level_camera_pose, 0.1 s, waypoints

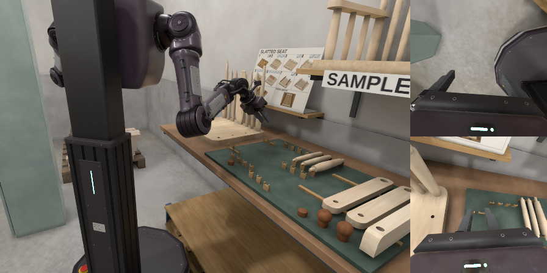R 281 257 1024, 66 73 19, 54 -27 -80, 29. L -529 588 1048, -22 97 4, 85 22 -49, 110. Base. Camera 1162, 1 32 95, 100 -3 0
R570564506566573519554473420029 L368647512478597504585522451110 B500500500

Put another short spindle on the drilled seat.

R581566500559580508548473416029 L368647512478597504585521452110
